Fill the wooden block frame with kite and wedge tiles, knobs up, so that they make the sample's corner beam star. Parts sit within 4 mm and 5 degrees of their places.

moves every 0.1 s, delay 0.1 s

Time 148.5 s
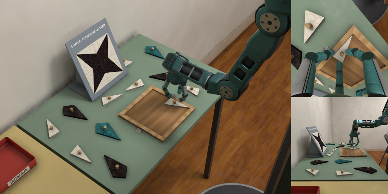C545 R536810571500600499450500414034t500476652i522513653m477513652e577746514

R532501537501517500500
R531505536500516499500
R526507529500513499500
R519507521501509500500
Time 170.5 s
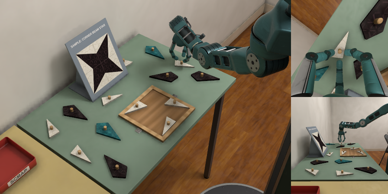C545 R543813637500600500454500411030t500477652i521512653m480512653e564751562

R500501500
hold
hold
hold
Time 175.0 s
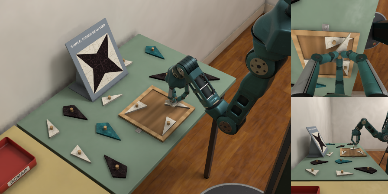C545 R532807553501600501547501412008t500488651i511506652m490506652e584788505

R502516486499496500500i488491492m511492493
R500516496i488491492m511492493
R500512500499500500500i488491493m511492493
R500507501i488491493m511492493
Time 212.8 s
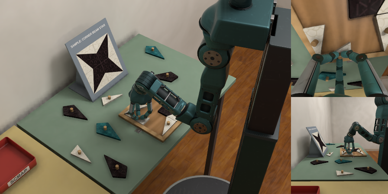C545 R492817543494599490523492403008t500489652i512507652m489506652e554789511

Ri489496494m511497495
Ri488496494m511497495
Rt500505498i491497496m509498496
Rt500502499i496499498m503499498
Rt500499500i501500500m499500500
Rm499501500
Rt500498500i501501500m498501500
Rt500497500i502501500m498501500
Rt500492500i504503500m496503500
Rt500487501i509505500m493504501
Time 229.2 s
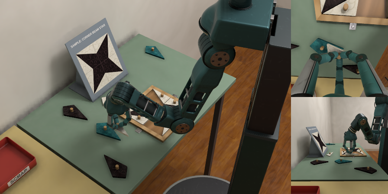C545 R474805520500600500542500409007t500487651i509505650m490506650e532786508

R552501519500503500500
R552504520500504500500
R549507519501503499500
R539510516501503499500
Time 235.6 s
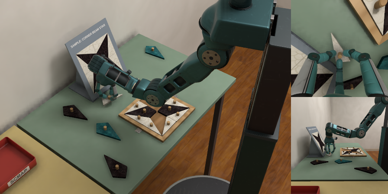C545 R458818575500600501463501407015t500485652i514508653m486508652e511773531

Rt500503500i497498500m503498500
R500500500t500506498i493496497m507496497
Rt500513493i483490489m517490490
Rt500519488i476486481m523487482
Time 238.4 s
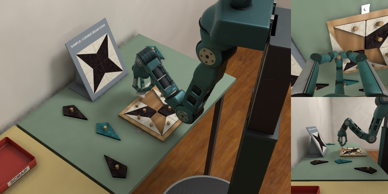C545 R499808574500600501523501403007t500487651i510506650m490505650e545788520

R504516499
R500512500500500500500
R500507500
R500503500
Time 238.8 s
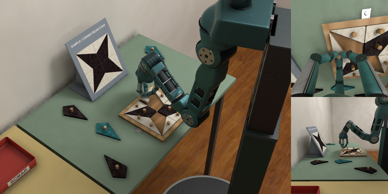C545 R500813573500600500526500403007t500487651i510506650m490505650e547788518

hold
hold
hold
R500504500t500517490i481488486
R500508500
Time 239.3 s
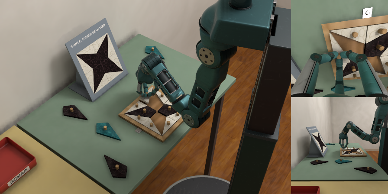C545 R500814574500600500526500403007t500487651i510506650m490505650e548788518

R500510500
R500508500
R499506500
R497503501
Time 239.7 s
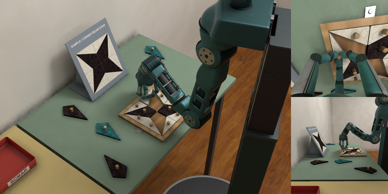C545 R500817573500600500526500403007t500487651i510506650m490505650e549788517

hold
R499501501
hold
Ri480487485m520489486
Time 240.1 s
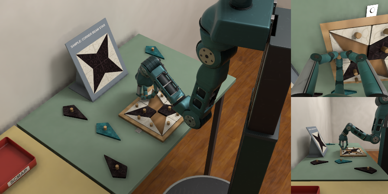C545 R500818574500600500526500403007t500487651i510506650m490506650e549788517

Rt500513493i484490490m515491490
Rt500504498i494497497m505497497
Rt500499500i501500500m499500500
Rt500499500
Rt500498500i501501500m499501500
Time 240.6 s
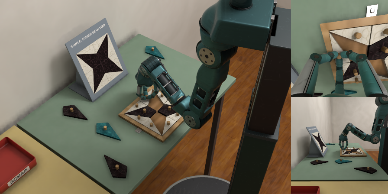C545 R500818574500600500526500403010t500486651i511507651m489506651e549788517

Rt500498500i501501500m498501500
Rt500493500i505503500m494503500
Rt500490501i508505501m493504501
Rt500490501i510506501m493504501
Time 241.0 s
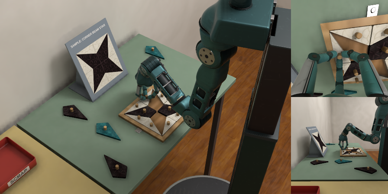C545 R500818574500600500526500403020t500480651i515509651m484509651e549788517

Rt500491502i509505502m496503502
R500499500t500496502i503502501m496502502
R500489500t500501501i499500501m496502502
R498480500t500504500i498499500m496502502
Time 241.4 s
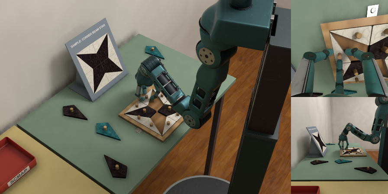C545 R500816574500600500526500403034t500473653i522513653m480512653e548788517

R489478500500498500500m499501500
R478483501500495500500
R464488499500492500500
R453493496500489500500
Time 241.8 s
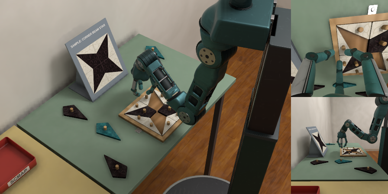C545 R491809574500600500532500405032t500476653i521512653m479512653e541787522

R448497491500488500500
R448499488500488500500
R450500484500489500500
R451501482500489500500
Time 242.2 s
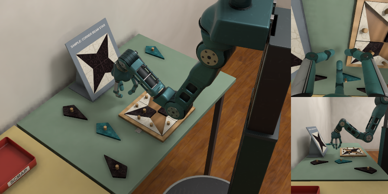C545 R470808569501600500547500412032t500476653i521512653m479512653e528783525

R451501481500488501500
R451501480500488501500
R451501481500488501500
R451501482500488501500
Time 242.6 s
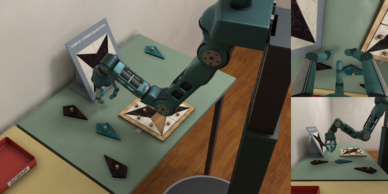C545 R450809561501600501561500421032t500476653i521512653m479512653e517778525

R454501485499489501500
R457501488499490501500
R461502492500491501500
R465503495500492501500
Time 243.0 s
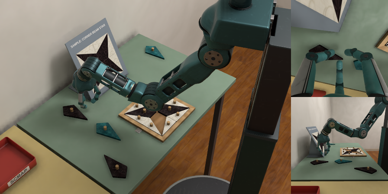C545 R432810556501600500573499431032t500476653i521512653m479512653e505770525

R470505498500493501500
R473506500500494501500
R479507501500496501500
R485506501500497501500
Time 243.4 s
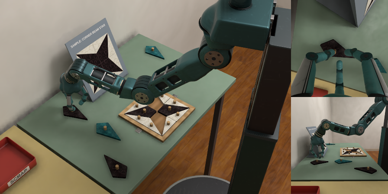C545 R421812555501600500578499438032t500476653i521512653m479512653e497763526

R492505501
R496504501
hold
R500501500
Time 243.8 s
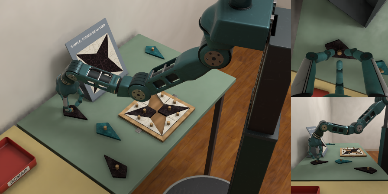C545 R418814555500600500579500439032t500476653i521512653m479512653e495761527

hold
R500501500
hold
hold
R500507500t500503500i497498500m503498500
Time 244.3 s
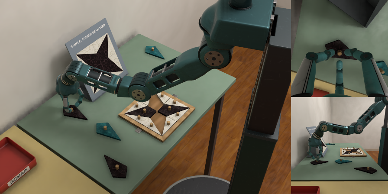C545 R418814555500600500579500439032t500476653i521512653m479512653e496761527

R500513500t500509500i493496500m507496500
R500513500t500509500i492495500m508495500
R499509500t500507497i492495496m508495496
Rt500502500i498499500m502499500
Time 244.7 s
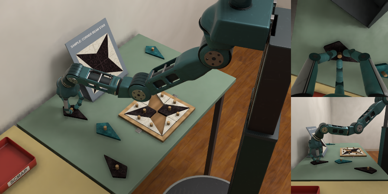C545 R418818555500600500579500439016t500485653i515508653m485508653e496761527

Rt500501500i498499500m502499500
Rt500508497i490494495m510494495
Rt500517491i479488486m521488486
Rt500520488i476486482m524486482
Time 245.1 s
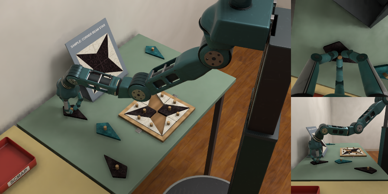C545 R418819555500600500579500439010t500487652i512507652m488507652e496761527

R500499500t500517490i479488485m522488485
R500493500t500515491i480488486m520488486
R500485500t500515492i480489487m520489487
R500478500
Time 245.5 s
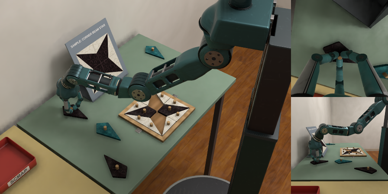C545 R418817555500600500579500439007t500489651i511506650m490506651e496761527

R500476500
R500483500
Rt500514492i481489488m519489488
hold
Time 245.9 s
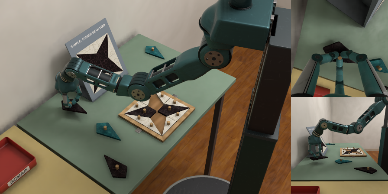C545 R418810555500600500579500439007t500489651i511506651m489506651e495761527

R500500500i482490488m518490488
R501499500t500513493i482490489
R504496499
R509492499500502500500i483490489m517490489
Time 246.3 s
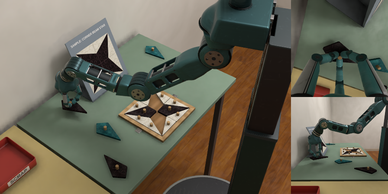C545 R419809555500600500579500439007t500489651i511506651m489506651e495761527

R518491497500505500500
R526492496500507499500t500512493
R531494495500508499500
R534495495500509500500
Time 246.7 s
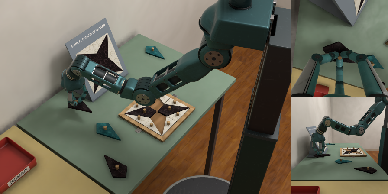C545 R428805554500600500573500432007t500489651i511506651m489506651e502767525

R538498495500511500500
R540499495500511499500
R543500494500512499500
R546500493500513499500
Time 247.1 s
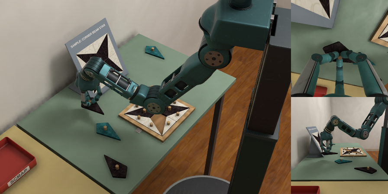C545 R444805552499600500562501421007t500489651i511506651m489506651e513776522

R549500493500513499500
R550500493500514499500
R553500493500515499500
R555500492499515499500
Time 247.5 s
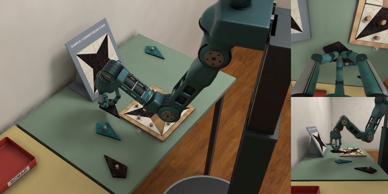C545 R465804549499600501545501411007t500489651i511506651m489506651e526783518

R556500492499515499500
R556500492500515499500
R557500492500516498500
R557501492500516498500
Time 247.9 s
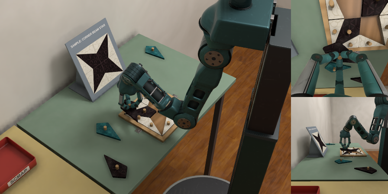C545 R485804546499600501528501404007t500489651i511506651m489506651e538787515

R556503492500515499500
R554506493500514499500
R543510494500512499500
R529513496500508499500
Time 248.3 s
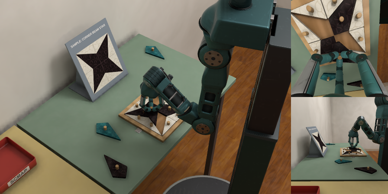C545 R509806543499600501505501400007t500489651i511506651m489506651e560789509

R514516498500504499500
R504516500
R500512500
R500507500
